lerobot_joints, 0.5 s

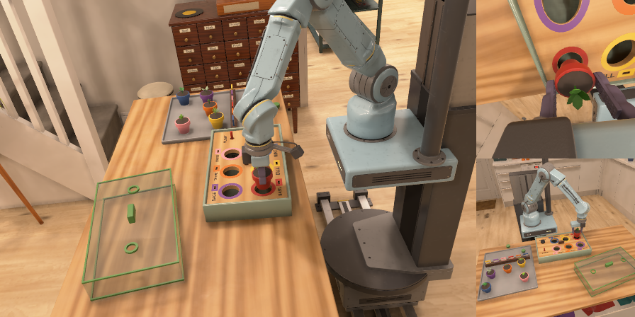R joints -30 33 17 104 -27 53 41, 428 335 107, 0 0 -100, -3 -100 0, 53. Torso joints 468. Base. Camera 433 1175 760, 5 -82 -57, -99 2 -11
{"j1.pos": -30.0, "j2.pos": 32.6, "j3.pos": 17.1, "j4.pos": 104.3, "j5.pos": -26.5, "j6.pos": 52.5, "j7.pos": 41.4, "grip.pos": 73, "t1.pos": 467.9, "forward.pos": 0.0, "left.pos": 0.0, "turn_left.pos": 0.0}

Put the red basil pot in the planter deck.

{"j1.pos": -30.7, "j2.pos": 36.0, "j3.pos": 15.8, "j4.pos": 105.8, "j5.pos": -26.3, "j6.pos": 46.9, "j7.pos": 44.0, "grip.pos": 68, "t1.pos": 467.9, "forward.pos": 0.0, "left.pos": 0.1, "turn_left.pos": 0.0}
